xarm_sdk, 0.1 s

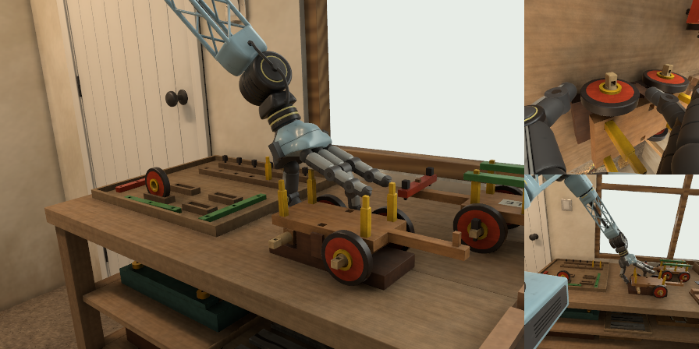R 741 -296 875, 6 -50 -87, 11 -86 50, 100, tips 0 -63 176, 30 119 162, 0 60 178, -30 116 164. Camera 123 -890 1181, 60 76 -26, 77 -63 -6
arm.set_servo_cartesian([740.8, -295.7, 875.5, 149.9, -0.1, 7.3])
arm.set_gripper_position(556)
arm.move_thumb(0.0, -62.9, 175.9)
arm.move_index(30.3, 119.1, 161.9)
arm.move_middle(0.0, 60.1, 178.2)
arm.move_ring(-30.3, 116.4, 164.1)

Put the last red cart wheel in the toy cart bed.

arm.set_servo_cartesian([739.7, -285.5, 894.1, 149.9, -0.1, 7.3])
arm.move_thumb(0.0, -63.1, 176.0)
arm.move_index(30.3, 122.2, 158.8)
arm.move_ring(-30.3, 125.3, 156.2)
